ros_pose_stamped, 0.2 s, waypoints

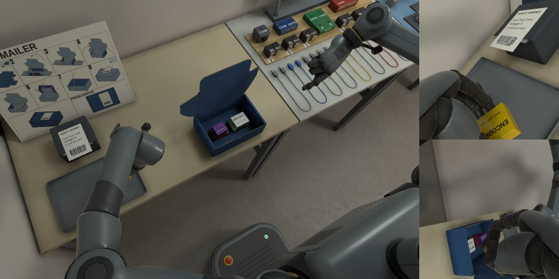R 535 -302 1085, 44 24 -87, -49 87 0, 0, tips 35 77 94, 30 110 120, 6 40 65, -13 37 59. L 561 368 923, -2 0 -100, -33 -94 0, 36, tips 16 -20 123, 26 -73 125, 6 -73 124, -14 -42 56. Base. Camera 213 315 1791, 34 -26 -90, -49 -87 7
right_pose: {position: {x: 0.5354, y: -0.3024, z: 1.0846}, orientation: {x: -0.243, y: 0.935, z: 0.065, w: 0.251}}
right_gripper: {position: 0.0000}
right_thumb: {thumb_x: 0.0353, thumb_y: 0.0771, thumb_z: 0.0940}
right_index: {index_x: 0.0295, index_y: 0.1102, index_z: 0.1204}
right_middle: {middle_x: 0.0056, middle_y: 0.0403, middle_z: 0.0648}
right_ring: {ring_x: -0.0130, ring_y: 0.0373, ring_z: 0.0594}
left_pose: {position: {x: 0.5610, y: 0.3680, z: 0.9228}, orientation: {x: -0.986, y: 0.167, z: 0.008, w: 0.001}}
left_gripper: {position: 0.0362}
left_thumb: {thumb_x: 0.0162, thumb_y: -0.0199, thumb_z: 0.1233}
left_index: {index_x: 0.0259, index_y: -0.0726, index_z: 0.1247}
left_middle: {middle_x: 0.0056, middle_y: -0.0728, middle_z: 0.1244}
left_ring: {ring_x: -0.0135, ring_y: -0.0422, ring_z: 0.0562}
base: {forward: 0.0000, left: 0.0000, turn_left: 0.000}

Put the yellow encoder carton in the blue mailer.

right_pose: {position: {x: 0.5356, y: -0.3026, z: 1.0844}, orientation: {x: -0.243, y: 0.935, z: 0.065, w: 0.251}}
right_thumb: {thumb_x: 0.0353, thumb_y: 0.0773, thumb_z: 0.0937}
right_index: {index_x: 0.0298, index_y: 0.1105, index_z: 0.1206}
right_middle: {middle_x: 0.0056, middle_y: 0.0399, middle_z: 0.0652}
right_ring: {ring_x: -0.0129, ring_y: 0.0373, ring_z: 0.0593}
left_pose: {position: {x: 0.5623, y: 0.3288, z: 0.9356}, orientation: {x: -0.974, y: 0.222, z: 0.028, w: 0.010}}
left_gripper: {position: 0.0217}
left_thumb: {thumb_x: 0.0178, thumb_y: -0.0386, thumb_z: 0.1191}
left_index: {index_x: 0.0249, index_y: -0.0613, index_z: 0.1220}
left_middle: {middle_x: 0.0056, middle_y: -0.0630, middle_z: 0.1216}
left_ring: {ring_x: -0.0134, ring_y: -0.0423, ring_z: 0.0561}
